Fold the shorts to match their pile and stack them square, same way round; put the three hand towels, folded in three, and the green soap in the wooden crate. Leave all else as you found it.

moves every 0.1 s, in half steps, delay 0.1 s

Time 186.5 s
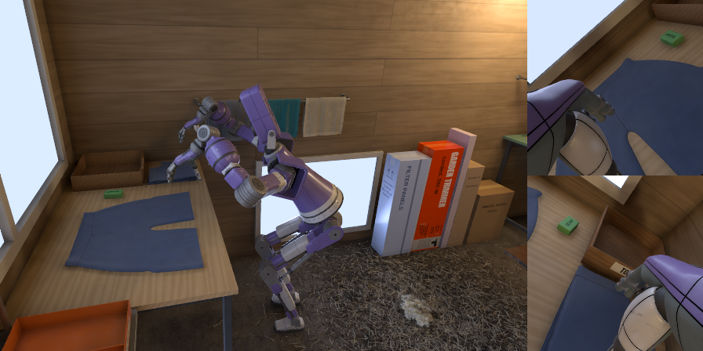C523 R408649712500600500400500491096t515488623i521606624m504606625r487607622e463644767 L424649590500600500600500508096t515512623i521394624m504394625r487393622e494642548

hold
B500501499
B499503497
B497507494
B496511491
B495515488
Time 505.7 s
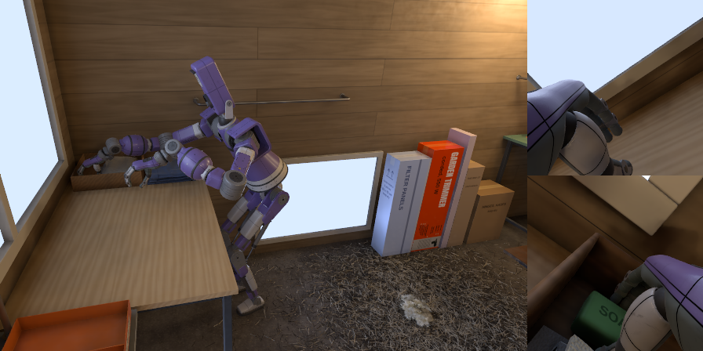C523 R275695684481598494406480473057t515511625i521582626m504582625r488582621e368660737 L372656589465593487587538532031t515476624i521430625m504430625r487430621e475648574

R499464502t500501500
R500462500
R501460498
R501456498
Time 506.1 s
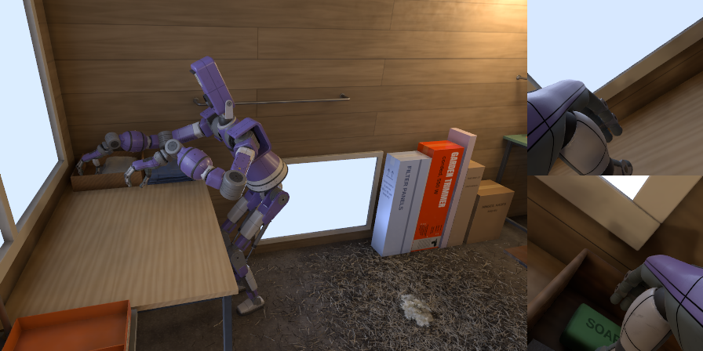C523 R274687684481598494406480473056t515511624i521582626m504582625r488582621e367658737 L372656589465593487587538532031t515476624i521430625m504430625r487430621e475648574

R500456500499500502500
R502458501
R502460501499500502500
R502464501
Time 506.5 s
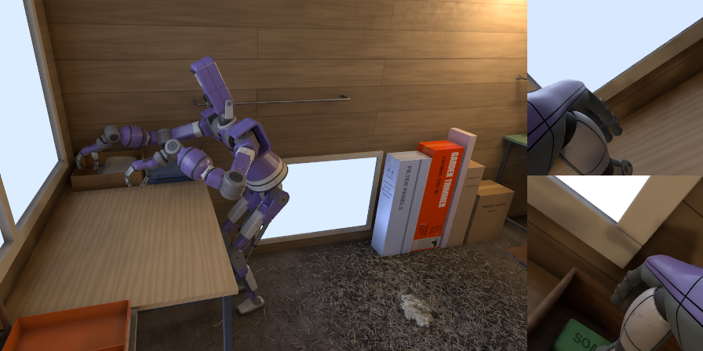C523 R275678684480598494406479473056t515511624i521582626m504582625r488582621e366654738 L372656589465593487587538532031t515476624i521430625m504430625r487430621e475648574

R502468501499500502500
R502478501
hold
hold
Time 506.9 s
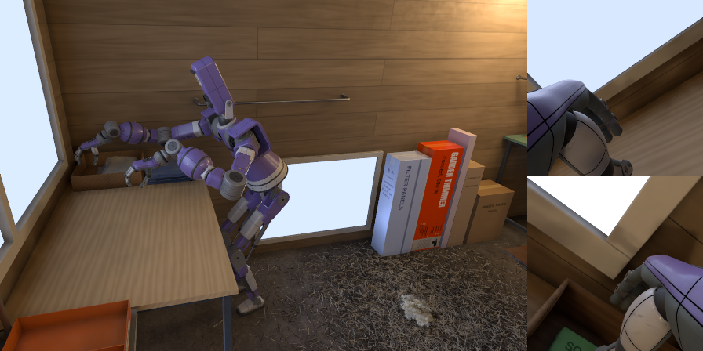C523 R275672684479597494406478473056t515511624i521582626m504582625r488582621e365652738 L373656589465593487587538532031t515476624i521430625m504430625r487430621e475648574

hold
R506490500499498502500t500494500i500506500m500506500r500506500e499496512 L502498501t500506500i500494500m500494500r500494500
R515480500499498504500t500489500i500511500m500511500r500512500 L504498501t500511500i500489500m500489500r500488500
R520472501498496506500t500487500i500513500m500512500r500513500 L508496502t500516500i500484500m500484500r501486501
R523470500498496506500i500508500 L508494502t500518500i500483500m500483500r500484500
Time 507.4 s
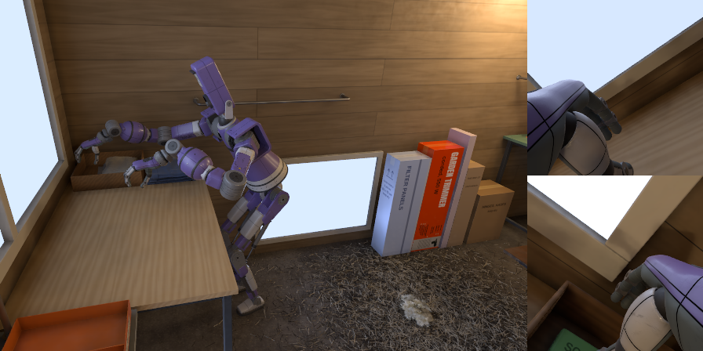C523 R276670684477597493407476472066t515506625i521588626m504588626r488588622e365652741 L373655589465593487587538532042t515481624i521425625m504425625r487424621e476648574

R527466501498494508500 L508494502t500516500i500485500m500485500r500485500
R527464501498494508500 L508494502
R527466501496494507500m500501500 L508494502
R525468498497494505500 L508494502r500498500
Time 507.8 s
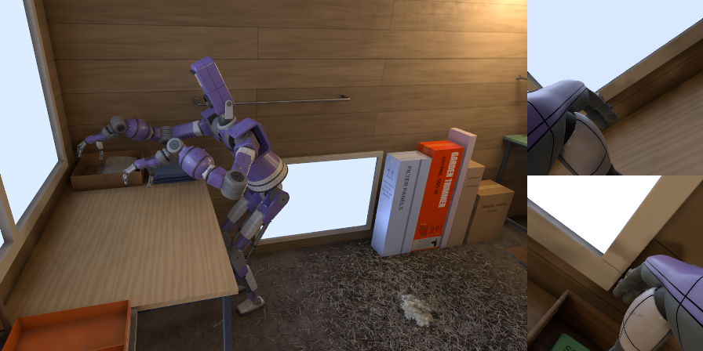C523 R282662684472595491410470469083t515497624i521596626m504595625r488596622e366653746 L375654590465593487587538532080t515501625i521405625m504406625r487405622e477647574

R521472499499496504500 L506496502m500499500
R516476500499498504500 L504498501
R508488500499498502500 L502498501
hold
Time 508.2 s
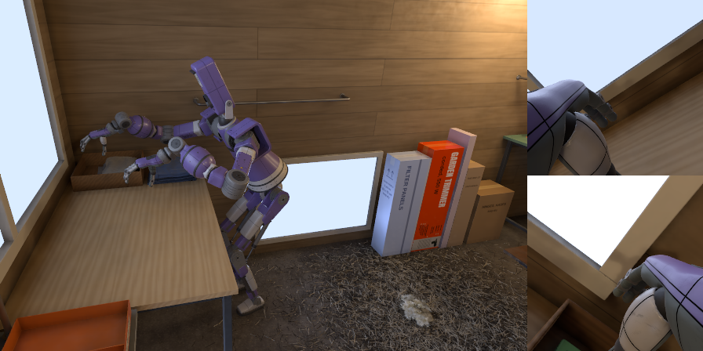C523 R287656684468594488412466467084t515497624i521596626m504596626r488596622e366653750 L376653590465593487587538532083t515502625i521405625m504404625r487404622e478646574

L500500500
hold
hold
B497503500
B491507500
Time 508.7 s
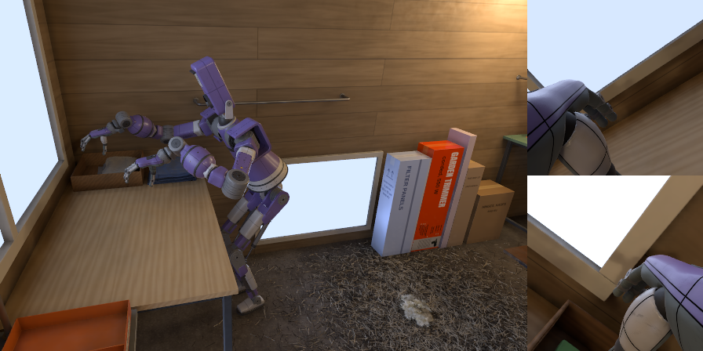C523 R287656684468594488412466466084t515497624i521596626m504596626r488596622e366653750 L376653590465593487587538532083t515502625i521405625m504404625r487404622e478646574

B484512499
B477517499
B472522499
B467526499
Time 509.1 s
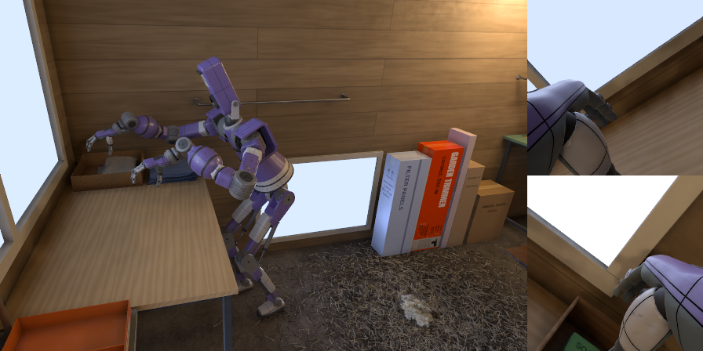C523 R296656683469594488412466466084t515497624i521596626m504596626r488596622e374653749 L385653589465593487587537532083t515502625i521405625m504404625r487404622e485646572

B463529499
B458532499
B455534499
B454535499
